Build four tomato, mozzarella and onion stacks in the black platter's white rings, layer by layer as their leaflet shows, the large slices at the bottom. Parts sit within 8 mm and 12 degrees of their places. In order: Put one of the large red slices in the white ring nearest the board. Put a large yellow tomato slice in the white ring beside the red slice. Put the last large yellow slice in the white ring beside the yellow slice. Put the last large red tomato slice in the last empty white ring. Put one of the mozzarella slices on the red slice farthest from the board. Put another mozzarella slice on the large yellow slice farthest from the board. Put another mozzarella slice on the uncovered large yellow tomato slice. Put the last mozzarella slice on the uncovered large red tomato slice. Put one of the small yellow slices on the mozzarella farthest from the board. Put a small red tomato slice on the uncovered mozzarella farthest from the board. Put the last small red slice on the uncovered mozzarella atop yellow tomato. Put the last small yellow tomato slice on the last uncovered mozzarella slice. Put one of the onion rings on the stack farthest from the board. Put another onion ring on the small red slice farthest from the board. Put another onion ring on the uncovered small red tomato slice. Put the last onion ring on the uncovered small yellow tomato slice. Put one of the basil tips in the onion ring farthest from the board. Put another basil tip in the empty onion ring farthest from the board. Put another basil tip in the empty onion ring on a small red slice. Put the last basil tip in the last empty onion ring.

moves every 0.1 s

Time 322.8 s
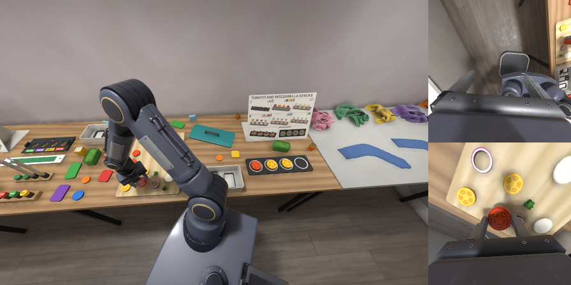C552 R408673325500600500576500565053e452550322 L390570200500600500535500594110e463529179 E430552

R540476523500504500500
R545481525500504500500
R547485526500505500500
R548488525500505500500
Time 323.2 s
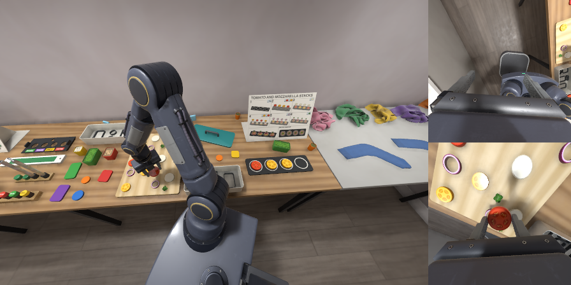C552 R423665334499600500579501561053e470541325 L390570200500600500535500594110e463529179 E430552

R549490524500505499500
R551491523500505499500
R552492523500504500500
R550493521500504500500
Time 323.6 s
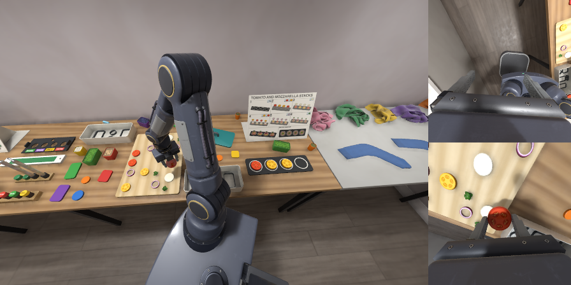C552 R445661344499600500584501555053e486537324 L390570200500600500535500594110e463529179 E430552

R551494520500505499500
R553495519500505499500
R554495519500505500500
R553495517500505500500
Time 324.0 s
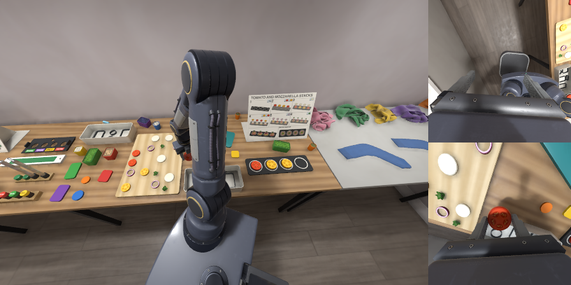C552 R467659353499600499587501549053e498535321 L390570200500600500535500594110e463529179 E430552

R553496516501505499500
R553497514501504499500
R554497514500504500500
R553497512500505500500
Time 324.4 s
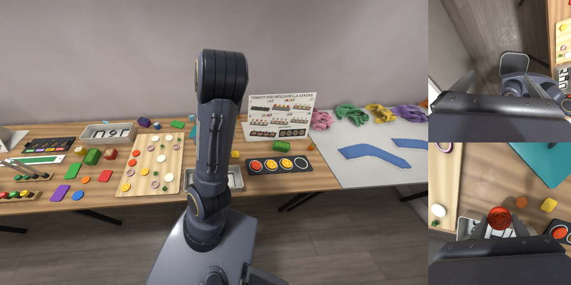C552 R492657360499600500591501542053e503534317 L390570200500600500535500594110e463529179 E430552

R555498512500505499500
R555499510500504499500
R555499509500504500500
R555499508500504500500
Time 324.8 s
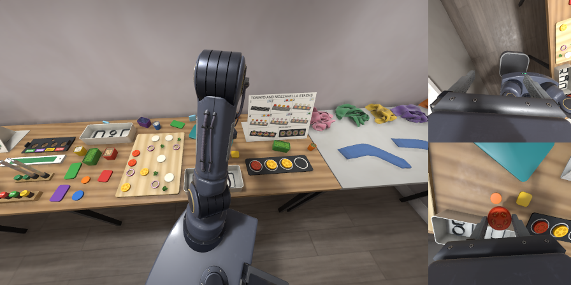C552 R516657365499600499593501535053e503535320 L390570200500600500535500594110e463529179 E430552

R555499507501505499500
R555500505501505499500
R556500503500504500500
R557501502500504500500
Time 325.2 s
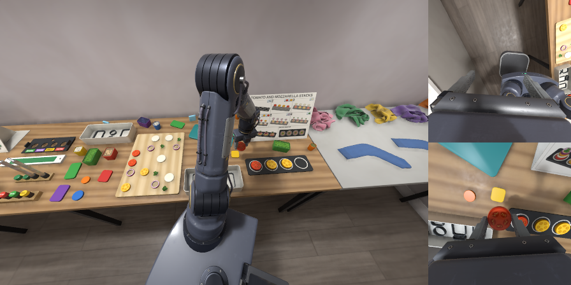C552 R540657367499600500596501529053e504540329 L390570200500600500535500594110e463529179 E430552

R555501502500504499500
R556501500500505499500
R554501499501505500500
R555502497501505500500
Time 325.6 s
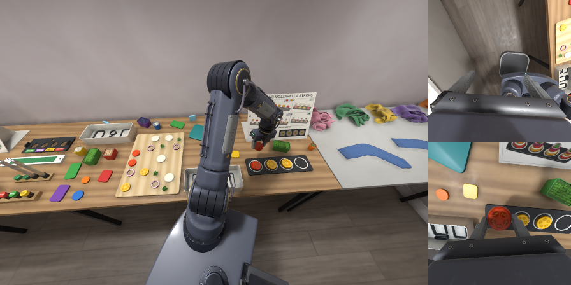C552 R564658367499600500598501522053e511549340 L390570200500600500535500594110e463529179 E430552

R555503496500504499500
R555503495500504499500
R554504494500505500500
R554505493500505500500
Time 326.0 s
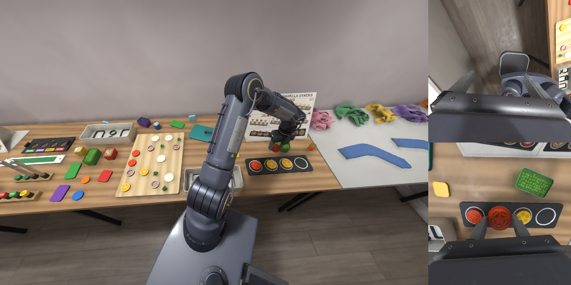C552 R588659365499600500599501516053e524560346 L390570200500600500535500594110e463529179 E430552

R555506492501505499500
R555506491501505499500
R553508490500505499500
R552511489500504499500
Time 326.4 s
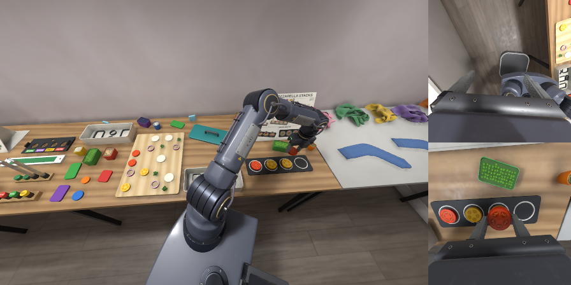C552 R608662362500600500600501509053e540574346 L390570200500600500535500594110e462529179 E430552

R551515488501504500500
R541520490501504500500
R530524492500504499500
R516522496500503499500
